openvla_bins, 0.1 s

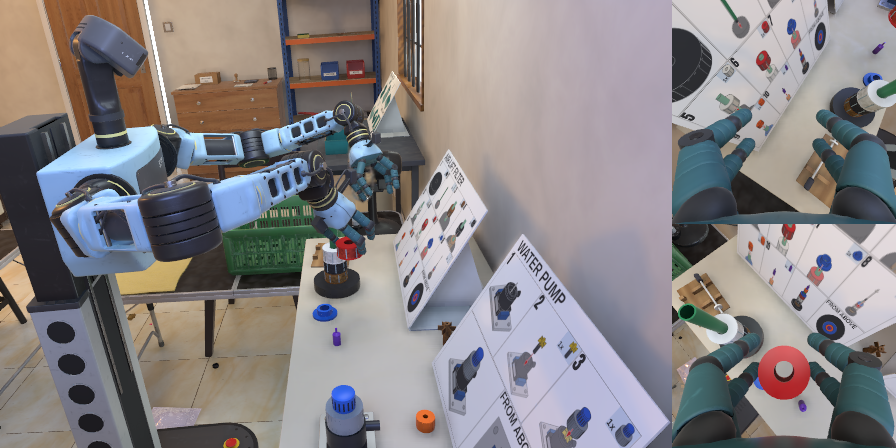R 37 30 1091, 43 57 70, 73 23 -64, 48, tips 19 -32 131, 19 32 131, -19 33 131, -19 -33 131. L 112 -87 1343, 35 92 -18, -87 25 -43, 66, tips 18 41 131, 19 -41 131, -19 -41 131, -19 41 131. Base. Camera 1451, -7 -91 -40

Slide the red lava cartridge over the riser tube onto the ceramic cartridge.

123 114 140 128 120 125 110 128 128 128 128 128 128 128 128 128 128 129 127 128 128 128 128 128 128 152 128 128 128 128 128 128 128 128 128 128 128 128 128 128 128
